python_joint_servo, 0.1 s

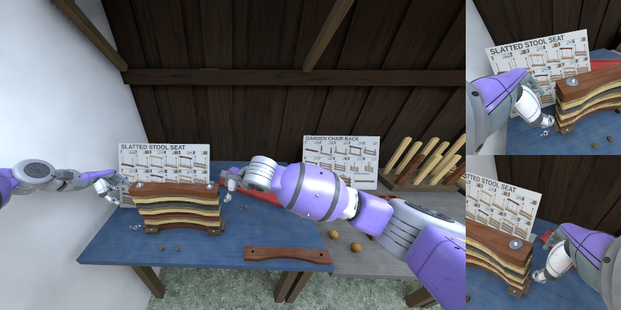R joints 72 28 -74 104 36 -66 80, 495 39 1037, 1 38 -93, 100 5 3, 36, tips 15 11 124, 15 82 125, 6 43 74, -10 40 66. L joints 103 79 -115 85 127 -33 -9, 472 402 1034, 1 -45 -89, -100 -1 0, 36, tips 15 -12 124, 15 -82 126, 6 -44 74, -10 -40 66. Torso joints 533. Base. Head 2 33. Camera 101 3 1449, 84 3 -55, 4 -100 0
right.servo_j([1.249, 0.494, -1.289, 1.819, 0.633, -1.147, 1.399])
right.gripper.move(0.036)
right.move_thumb(0.015, 0.011, 0.124)
right.move_index(0.015, 0.082, 0.125)
right.move_middle(0.006, 0.043, 0.074)
right.move_ring(-0.010, 0.040, 0.066)
left.servo_j([1.804, 1.386, -2.004, 1.478, 2.212, -0.572, -0.151])
left.gripper.move(0.036)
left.move_thumb(0.015, -0.012, 0.124)
left.move_index(0.015, -0.082, 0.126)
left.move_middle(0.006, -0.044, 0.074)
left.move_ring(-0.010, -0.040, 0.066)
torso.move(0.533)
base.move(0.000, 0.000, 0.000)
head.move(0.035, 0.577)

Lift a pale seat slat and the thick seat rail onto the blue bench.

right.servo_j([1.210, 0.455, -1.265, 1.847, 0.604, -1.171, 1.493])
right.move_thumb(0.015, 0.012, 0.124)
right.move_ring(-0.010, 0.041, 0.065)
left.servo_j([1.808, 1.374, -2.018, 1.554, 2.129, -0.519, -0.039])
left.move_index(0.015, -0.083, 0.126)
left.move_ring(-0.010, -0.041, 0.065)
